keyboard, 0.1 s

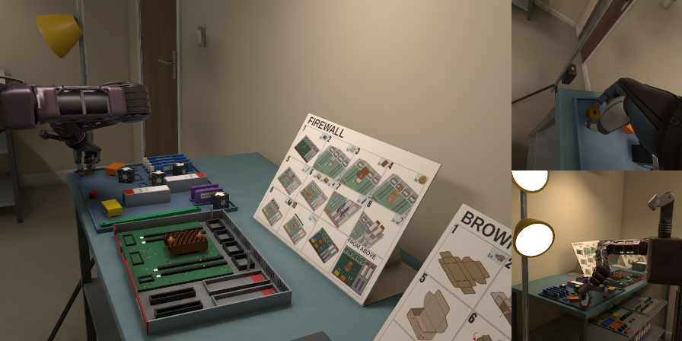R -491 535 1400, -1 100 0, 22 0 97, 12, tips 13 22 104, 13 56 105, 5 37 55, -8 34 50, -18 33 46. Base. Camera 554, 1 34 94, 100 -4 0

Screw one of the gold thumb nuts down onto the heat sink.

> d1 r13 s1 x12
